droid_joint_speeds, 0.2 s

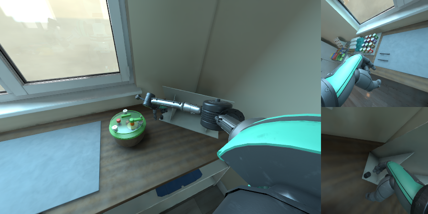R joints 62 41 -72 65 29 -82 97, 591 -402 78, -1 -7 -100, 38 -92 6, 71, tips 15 4 124, 24 88 125, 6 91 125, -10 40 66, -21 39 60. L joints 10 57 26 128 47 -110 40, 390 428 352, 0 -1 -100, -86 -51 1, 21, tips 15 -22 125, 15 -72 125, 7 -43 75, -10 -40 66, -22 -39 60. Torso joints 321. Base. Head -35 35. Camera 96 -50 611, 64 -47 -61, -57 -82 3

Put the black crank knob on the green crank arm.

[-0.06, 0.29, 0.01, 0.26, 0.03, 0.46, -0.45, 0.49, 0.000, 0.051, -0.001, 0.001, -0.036, 0.000, 0.000, -0.035, 0.000, 0.000, 0.000, 0.000, 0.000, 0.000, 0.000, 0.00, 0.00, 0.00, 0.00, 0.00, 0.00, 0.00, 0.79, 0.000, 0.000, 0.000, 0.000, 0.000, 0.000, 0.000, 0.000, 0.000, 0.000, 0.000, 0.000, 0.000, 0.000, 0.000, 0.000, 0.000, 0.000, 0.00, 0.00, 0.00]
